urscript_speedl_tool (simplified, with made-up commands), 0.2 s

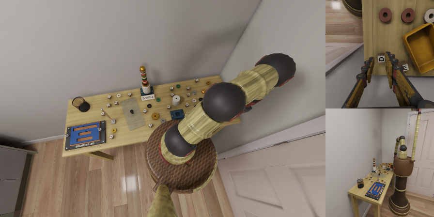R 548 993 427, -1 100 0, -26 0 97, 28. Camera 1069, 0 90 43, 100 0 0

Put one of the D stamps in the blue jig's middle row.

speedl(in_tool([-0.026, 0.014, 0.057, 0.00, 0.00, 0.00]), a=5)
rq_move(201)
